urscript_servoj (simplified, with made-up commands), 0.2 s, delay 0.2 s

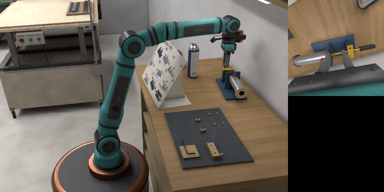R joints -6 13 77 0 90 14, 786 81 167, 0 0 -100, 13 99 0, 36. Base. Camera 95 -1432 863, 12 86 -49, 99 -15 -3
servoj([-0.1108, 0.2250, 1.3457, 0.0030, 1.5641, 0.2402])
rq_move(172)
set_base([0.000, 0.000, 0.0000])

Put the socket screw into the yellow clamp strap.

servoj([0.0341, 0.1421, 1.4612, -0.0019, 1.5334, 0.0794])
set_base([0.000, 0.000, -0.0001])
